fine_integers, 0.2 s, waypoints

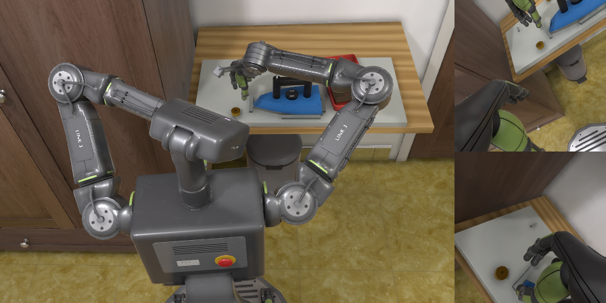R 478 -121 125, 0 1 -100, 96 28 0, 39, tips 15 20 124, 24 73 126, 7 74 126, -10 40 66, -22 39 59. L 230 -7 132, -12 0 -99, -99 0 12, 96, tips 15 12 123, 21 -106 124, 4 -106 125, -13 -107 122, -28 -104 102. Base. Camera -554 -100 1074, 64 3 -77, -4 -100 -7
47767,-12052,12485,-18857,-25074,-84,3855,1503,1996,12426,2419,7346,12597,656,7355,12553,-969,4040,6608,-2162,3936,5948,23003,-664,13225,21616,-21578,-1318,9600,1509,1200,12309,2108,-10567,12423,398,-10621,12529,-1253,-10689,12155,-2814,-10438,10221,0,0,0

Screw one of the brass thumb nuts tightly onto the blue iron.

47456,-10025,9109,-18329,-25448,-72,3868,1523,1992,12497,2418,7365,12600,653,7362,12550,-994,4042,6550,-2155,3951,5919,23003,-683,13192,21615,-21583,-1312,9600,1509,1197,12310,2108,-10567,12423,398,-10621,12529,-1253,-10689,12155,-2814,-10438,10221,1,3,2
